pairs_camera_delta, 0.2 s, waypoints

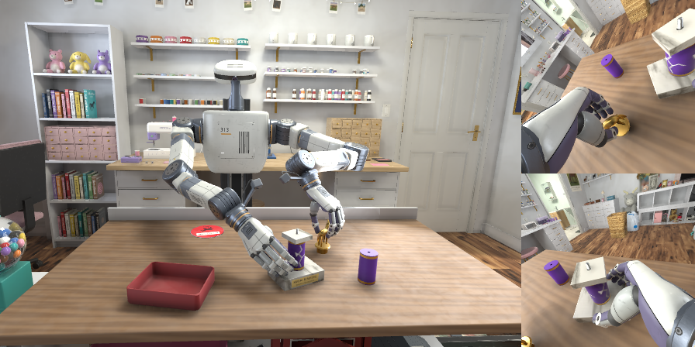R 69 215 830, 73 64 24, 17 17 -97, 74, tips 15 2 125, 21 91 126, 4 92 125, -13 92 122, -28 94 107. L 192 177 974, 0 98 22, -73 -14 66, 25, tips 15 -27 124, 21 -67 125, 4 -67 125, -12 -68 121, -28 -80 110. Base. Camera 439, 2 -98 -21

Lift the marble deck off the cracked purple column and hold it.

R: position x=-1 y=+12 z=+3 rotation rx=+2.0 ry=-0.1 rz=+0.3 thumb thumb_x=+0 thumb_y=+0 thumb_z=+0 index index_x=+0 index_y=+0 index_z=+0 middle middle_x=+0 middle_y=-1 middle_z=+0 ring ring_x=-6 ring_y=+5 ring_z=+0 little little_x=+0 little_y=+0 little_z=+0 | L: position x=+1 y=+2 z=-2 rotation rx=+0.2 ry=+0.0 rz=+0.0 grip=+1 thumb thumb_x=+0 thumb_y=+0 thumb_z=+0 index index_x=+0 index_y=+0 index_z=+0 middle middle_x=+0 middle_y=+0 middle_z=+0 ring ring_x=+0 ring_y=+1 ring_z=+0 little little_x=+0 little_y=+9 little_z=+0 | base forward=+0 left=+0 turn_left=+0.0
